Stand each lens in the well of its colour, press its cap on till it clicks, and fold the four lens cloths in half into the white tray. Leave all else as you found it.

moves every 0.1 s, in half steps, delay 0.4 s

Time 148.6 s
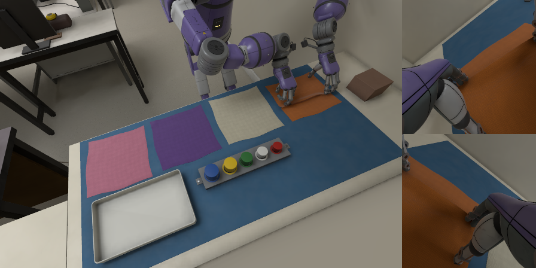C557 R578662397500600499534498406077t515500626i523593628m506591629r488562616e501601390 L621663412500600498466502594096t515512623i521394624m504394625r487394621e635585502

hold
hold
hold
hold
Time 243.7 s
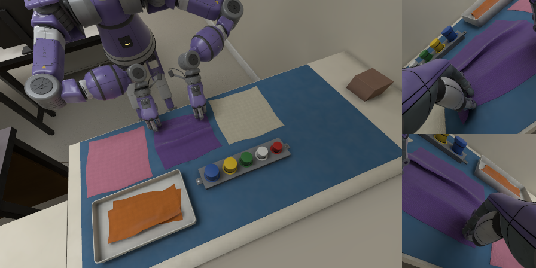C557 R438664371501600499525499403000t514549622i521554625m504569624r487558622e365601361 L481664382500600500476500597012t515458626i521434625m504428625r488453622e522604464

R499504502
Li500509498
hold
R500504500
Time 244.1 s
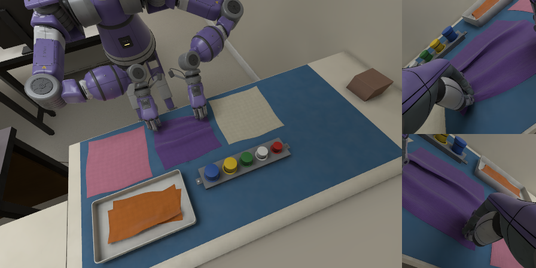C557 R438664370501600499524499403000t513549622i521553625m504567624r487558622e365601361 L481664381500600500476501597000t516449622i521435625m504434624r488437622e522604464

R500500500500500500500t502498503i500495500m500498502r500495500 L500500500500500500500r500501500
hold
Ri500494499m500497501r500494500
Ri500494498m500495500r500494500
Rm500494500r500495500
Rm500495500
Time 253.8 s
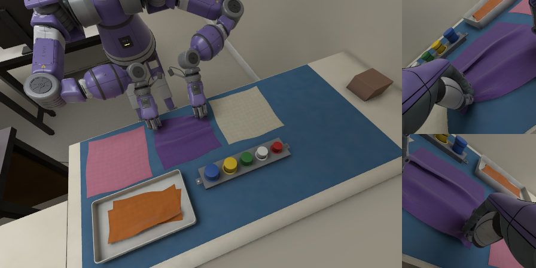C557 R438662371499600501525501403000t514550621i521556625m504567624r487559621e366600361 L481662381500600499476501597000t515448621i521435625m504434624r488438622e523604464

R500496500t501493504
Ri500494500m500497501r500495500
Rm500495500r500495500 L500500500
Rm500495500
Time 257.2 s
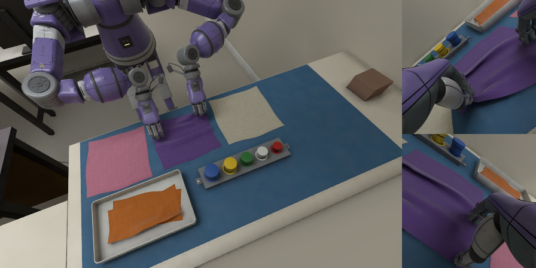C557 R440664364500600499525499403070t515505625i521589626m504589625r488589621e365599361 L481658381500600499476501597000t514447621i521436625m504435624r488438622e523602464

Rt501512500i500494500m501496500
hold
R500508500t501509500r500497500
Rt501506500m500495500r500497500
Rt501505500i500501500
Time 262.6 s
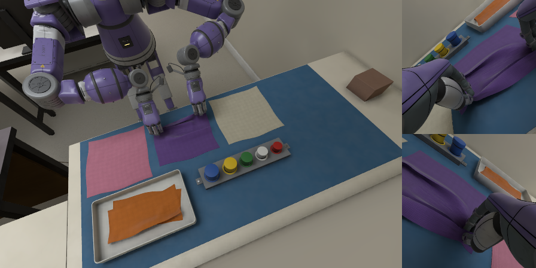C557 R440664364500600499525499403001t516543621i521557624m504560625r488556621e365599361 L481658381500600499476501597000t514447621i521436625m504435624r488438622e523602464

hold
R500502504
R500496504
R498488504i499488496m500492497r500499500
R499480502t501516493
R500476500
R500478500m500494498r500499500
R500484500t501517493
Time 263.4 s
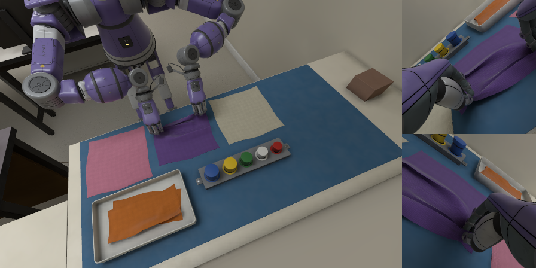C557 R440664364500600500525500403000t517543621i521558624m504557624r488555621e366599361 L481658381500600499476501597000t514447621i521436625m504435624r488438622e523602464

R500488500
Ri499487495m501493497r500499500
Rt501518492i499486495
hold
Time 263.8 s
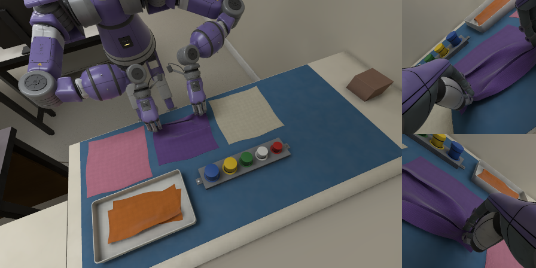C557 R440659364500600500525500403000t517543622i521558625m504557625r488554621e365597360 L481658381500600499476501597000t514447621i521436625m504435624r488438622e523602464

hold
Rm500493497r500499500
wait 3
R499494497m500493497 L501494498
R501486494 L503486495
R503476490 L505476491
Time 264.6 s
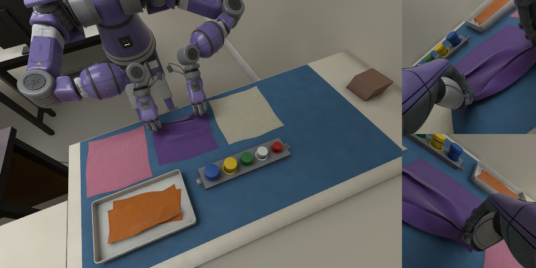C557 R440658364500600500525500403000t517543622i522558625m504556625r488552621e365596360 L481658381500600499476501597000t514447621i521436625m504435624r488438622e523602464

R505470489498498499500t501519492i498486495 L504468488498498499500
R505462487 L505460487
R505454485498498499500m501493497 L506452483498498499500
R507446481498498499500i499485494m501492497r500499500 L507444481498498499500
R508440479496498498500t502520491 L506438479496498500500
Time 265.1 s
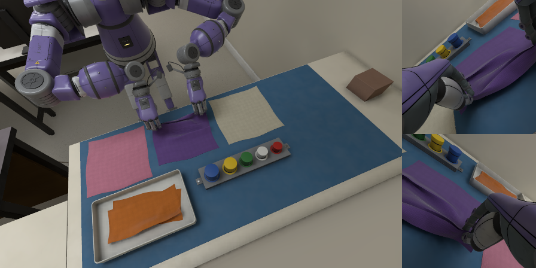C557 R441655363500600500525500403000t517542622i522558625m504556625r488552621e365594360 L481655380500600499476501597000t514447621i521436625m504435624r488438622e523601463

R508434479496498498500i500484494 L506432476496498500500
R506434480 L505432478498498499500
R504432479497498501500 L505430478498498499500
R502434479496498500500m500492496r500499500 L504432479496498498500e502474474
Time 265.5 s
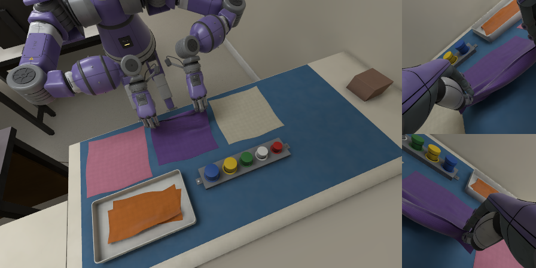C557 R442646360501600499526498403000t516543623i520558626m504555625r488551621e364589358 L482646377501600498475502597000t514447621i521436625m504435624r488438622e524599461

R501434480496496498500 L503432481496498498500
R500432482496498498500 L501430480496496498500
R497434483496498498500 L501432480
R493436483 L498432481498498499500
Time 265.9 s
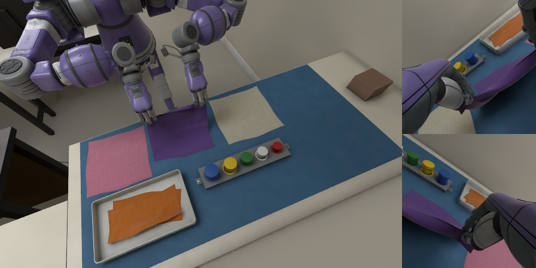C557 R443633356501600497527496404000t517542623i522557626m504555626r488551621e363581357 L483632372501600496473505596000t514447621i521436625m504435624r488438622e524595456

R481438479498498499500 L489434478498498499500
R469444477497498501500 L476438477496498498500
R453460478496496500500 L461452476496496498500
R444472478 L447464475
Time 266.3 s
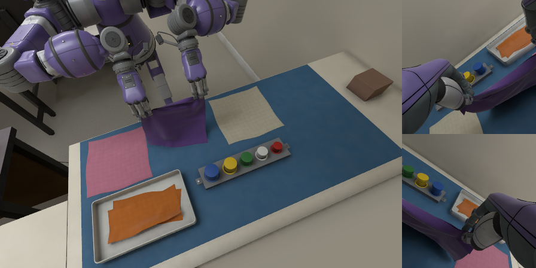C557 R443619352502600494529493405000t517542623i522557626m504555626r488550621e361573357 L484617368502600493471507596000t514447621i521436625m504435624r488438622e524591450

R438480477496498498500 L438474477496498498500e473486434
R435486478 L437482479496498498500
R434490480498498499500 L434488480496498498500
R434494480498498499500 L432494479498498499500
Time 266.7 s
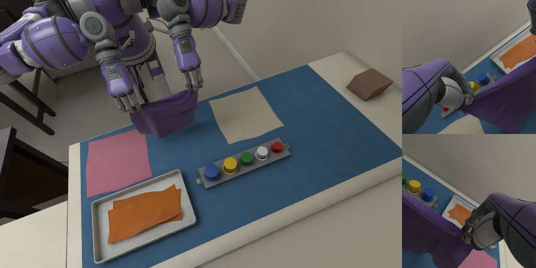C557 R437608347503600492531491405000t517542623i522557626m504555626r488550621e354568358 L479605363503600491470509595000t514447621i521436625m504435624r488438622e521587440

R434498480496498500500 L432496479497496501500e460486442
R436500481496498500500 L433498482496496500500e465470451
R441500483 L439498483e469460459
R449500485498498499500 L447500484e470460467
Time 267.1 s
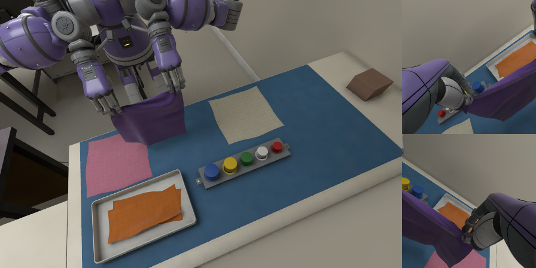C557 R424604343504599490532489406000t517542623i522557626m504555626r488550621e339568360 L466601359504599489468512594000t514447621i521436625m504435624r488438622e515585426

R460502486 L457500487498500499500e474476471
R468502488 L467500490e480480478
R477500493 L476500494e485480486
R484496496498500499500 L484498496e492478494
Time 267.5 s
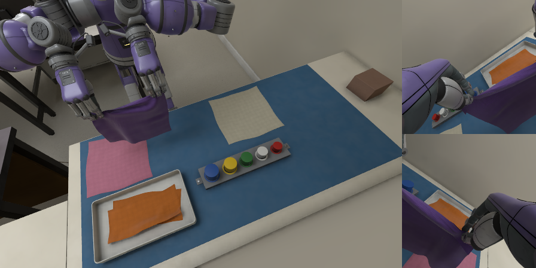C557 R411604339504599487533487407000t517542623i522557626m504555626r488550621e325569365 L453600355505599487466514593000t514447621i521436625m504435624r488438622e507580415

R492500498 L492502498500498500500
hold
hold
hold
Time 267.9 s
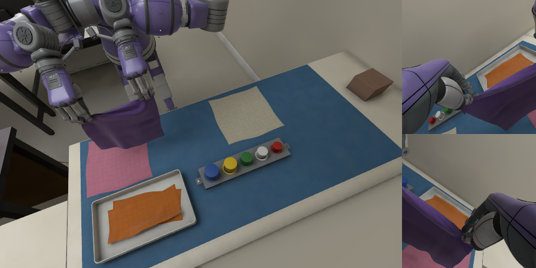C557 R403604337505599487534486407000t517542623i522557626m504555626r488550621e317570370 L445600353506599486466515593000t514447621i521436625m504435624r488438622e502575411

hold
hold
hold
hold
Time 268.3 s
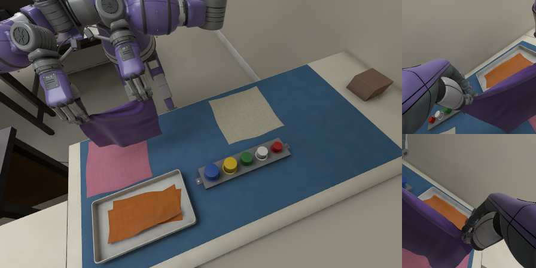C557 R402604337505599486534485407000t517542623i522557626m504555626r488550621e316570370 L444600353506599486465515593000t514447621i521436625m504435624r488438622e501573410

hold
hold
hold
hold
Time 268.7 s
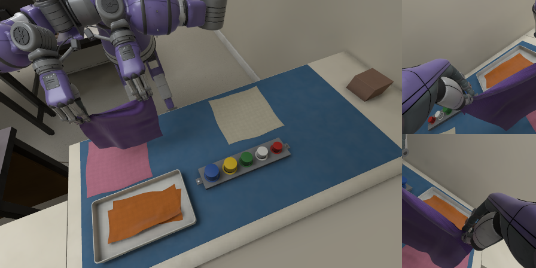C557 R402604337505599486534485407000t517542623i522557626m504555626r488550621e316570370 L444600353506599486465515593000t514447621i521436625m504435624r488438622e501573410

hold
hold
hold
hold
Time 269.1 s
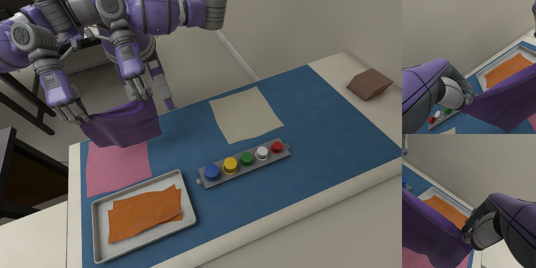C557 R402604337505599486534485407000t517542623i522557626m504555626r488550621e316570370 L444600353506599486465515593000t514447621i521436625m504435624r488438622e501573410

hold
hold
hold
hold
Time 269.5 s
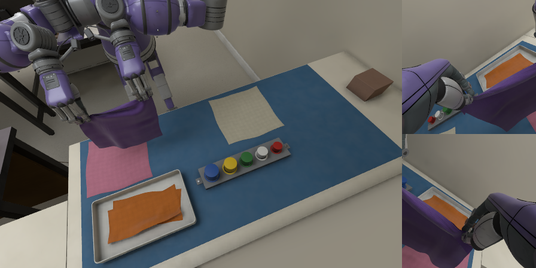C557 R402604337505599486534485407000t517542623i522557626m504555626r488550621e316570370 L444600353506599486465515593000t514447621i521436625m504435624r488438622e501573410

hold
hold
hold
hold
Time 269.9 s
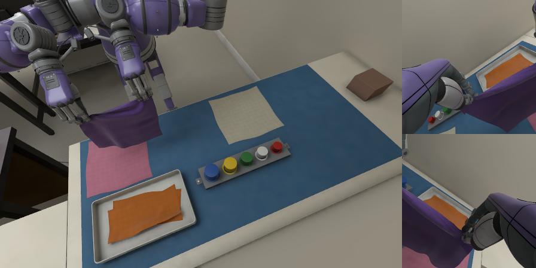C557 R402604337505599486534485407000t517542623i522557626m504555626r488550621e316570370 L444600353506599486465515593000t514447621i521436625m504435624r488438622e501573410

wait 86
B501499500
B510495500
B524489499
B538483498
B546479498
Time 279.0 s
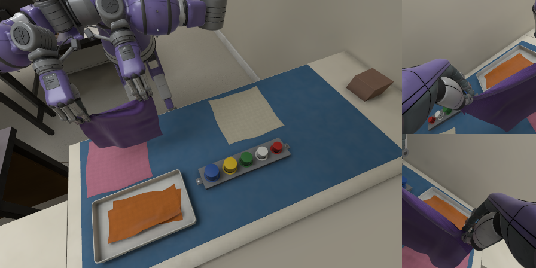C557 R402604337505599486534485407000t517542623i522557626m504555626r488550621e316570370 L444600353506599486465515593000t514447621i521436625m504435624r488438622e501573410

B546478498
R499500502500498500500 B537482499
B522489499
hold
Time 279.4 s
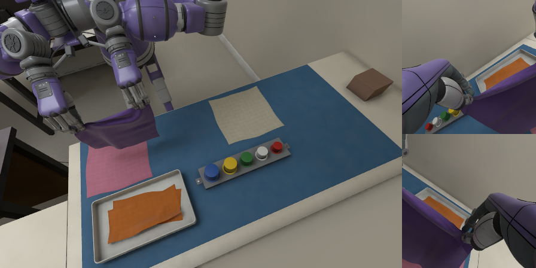C557 R401604325505599486534485407000t517542623i522557626m504555626r488550621e315570362 L443600341506599486466515593000t514447621i521436625m504435624r488438622e501573401

hold
L501496507
hold
hold
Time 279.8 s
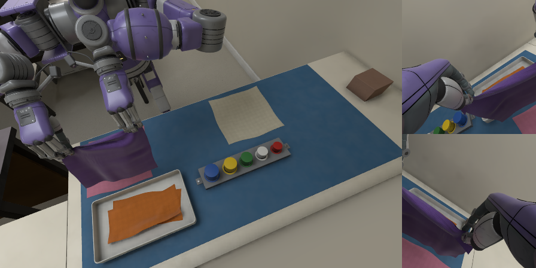C557 R399605309505599487534486407000t517542623i522557626m504555626r488550621e313570345 L441601325506599487466514593000t514447621i521436625m504435624r488438622e499573383

hold
hold
hold
hold
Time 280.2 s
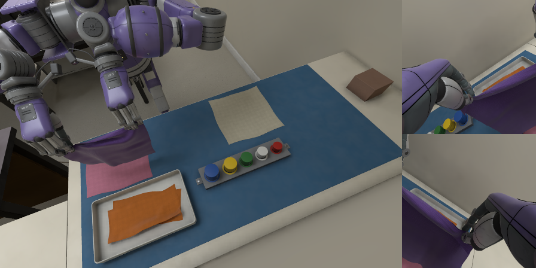C557 R399604311505599486534485407000t517542623i522557626m504555626r488550621e313570345 L441600327506599486466515593000t514447621i521436625m504435624r488438622e499573384

hold
hold
hold
hold
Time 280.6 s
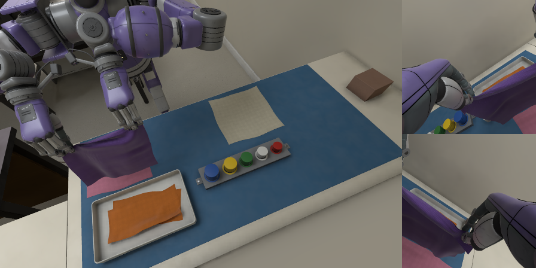C557 R399604311505599486534485407000t517542623i522557626m504555626r488550621e313570345 L441600326506599486466515593000t514447621i521436625m504435624r488438622e499573384

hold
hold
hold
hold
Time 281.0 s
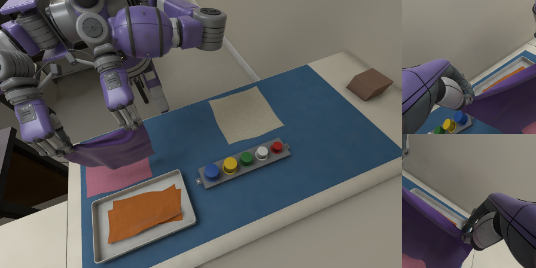C557 R399604311505599486534485407000t517542623i522557626m504555626r488550621e313570345 L441600326506599486466515593000t514447621i521436625m504435624r488438622e499573383

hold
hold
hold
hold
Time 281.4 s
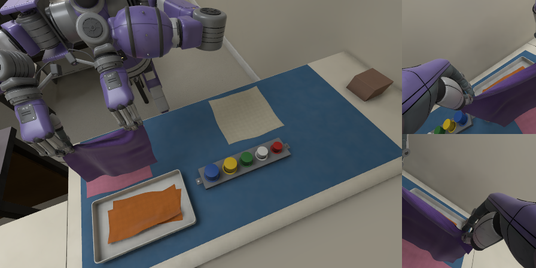C557 R399604311505599486534485407000t517542623i522557626m504555626r488550621e313570345 L441600326506599486466515593000t514447621i521436625m504435624r488438622e499573383

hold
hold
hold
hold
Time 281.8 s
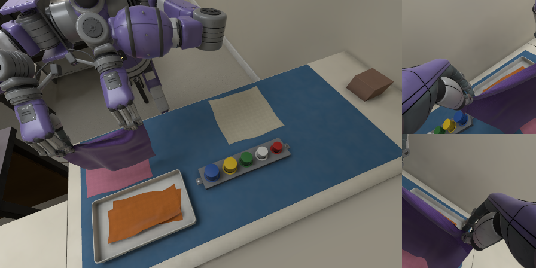C557 R399604311505599486534485407000t517542623i522557626m504555626r488550621e313570345 L441600326506599486466515593000t514447621i521436625m504435624r488438622e499573383

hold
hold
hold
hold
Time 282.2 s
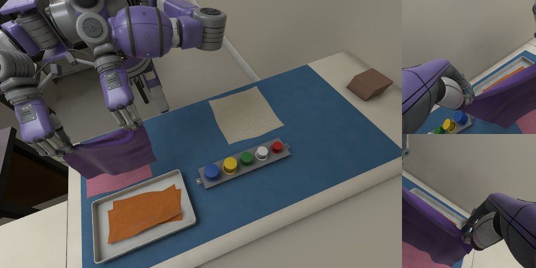C557 R399604311505599486534485407000t517542623i522557626m504555626r488550621e313570345 L441600326506599486466515593000t514447621i521436625m504435624r488438622e499573383

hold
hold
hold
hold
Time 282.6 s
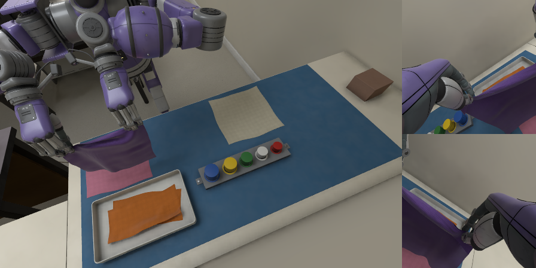C557 R399604311505599486534485407000t517542623i522557626m504555626r488550621e313570345 L441600326506599486466515593000t514447621i521436625m504435624r488438622e499573383

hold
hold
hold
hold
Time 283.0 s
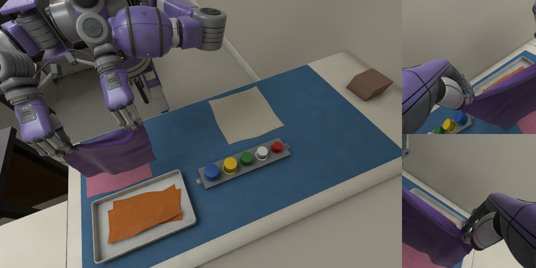C557 R399604311505599486534485407000t517542623i522557626m504555626r488550621e313570345 L441600326506599486466515593000t514447621i521436625m504435624r488438622e499573383

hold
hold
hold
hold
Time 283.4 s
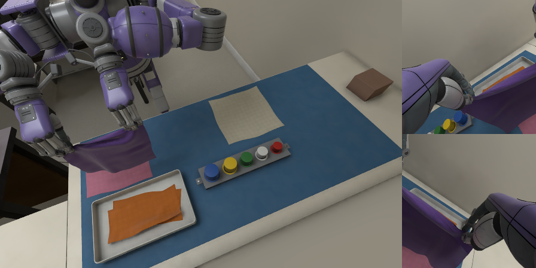C557 R399604311505599486534485407000t517542623i522557626m504555626r488550621e313570345 L441600326506599486466515593000t514447621i521436625m504435624r488438622e499573383

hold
R501504498 L502500496
R503510495 L503502495
R507516490 L505504491
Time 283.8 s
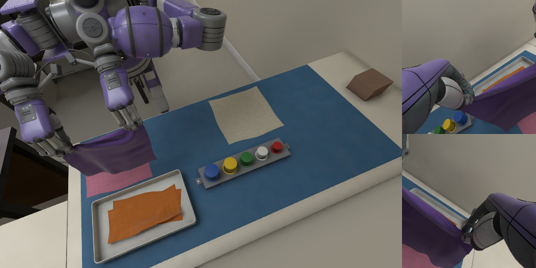C557 R399604311505599486534485407000t517542623i522557626m504555626r488550621e313570345 L441600326506599486466515593000t514447621i521436625m504435624r488438622e499573383

R509518487 L506506488
R511522483 L509506482
R511526479 L511506479
R513528475 L514506473
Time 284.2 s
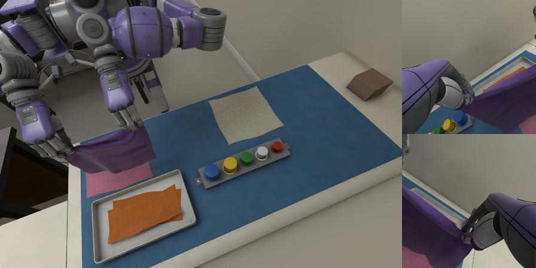C557 R399605310505599486534485407000t517542623i522557626m504555626r488550621e313571345 L441601326506599486466515593000t514447621i521436625m504435624r488438622e499574383

R515528470 L515508470
R516524468 L517508466
R517518466 L515506465
R516510463 L516504463
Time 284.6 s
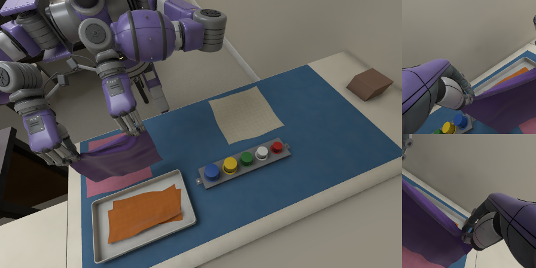C557 R402610306505599486534486407000t517542623i522557626m504555626r488550621e315573344 L443602322506599486466515593000t514447621i521436625m504435624r488438622e499574384

R516506459 L516504459
R516504456 L517502457e494496495
R516504456 L517502457e494494495
R516504456 L517502457
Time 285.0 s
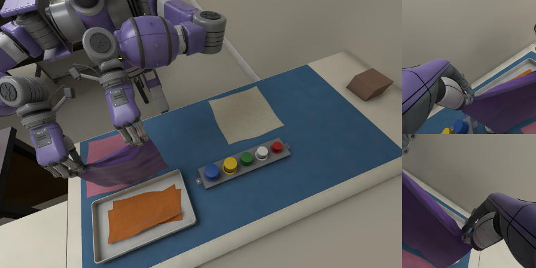C557 R405614299505599486534486407000t517542623i522557626m504555626r488550621e319575341 L446603315505599487466514593000t514447621i521436625m504435624r488438622e498576383

R514504460 L516504459
R513508462 L516510461
R513516466 L515514463
R511524470 L514522464
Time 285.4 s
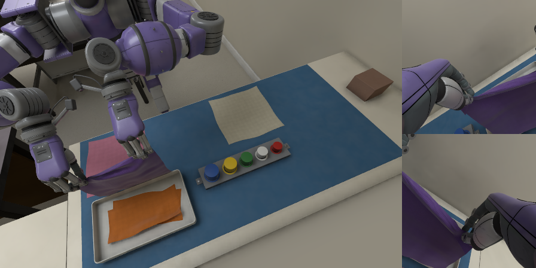C557 R408615291505599487534486407000t517542623i522557626m504555626r488550621e323576339 L450604306505599487466514593000t514447621i521436625m504435624r488438622e497575382

R510530471 L513530466
R510532471 L511534470
R510532471 L511532470
R510532471 L513532471
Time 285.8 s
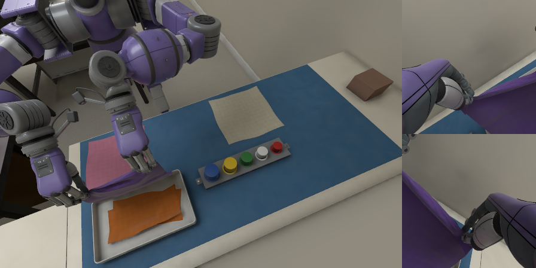C557 R411618283505599487534486407000t517542623i522557626m504555626r488550621e328577337 L453606298505599487466514593000t514447621i521436625m504435624r488438622e495576380

R510534471 L512532472
R511534470 L512534472
R510534471 L512532472e489510495
R510536471 L512534472e488508494
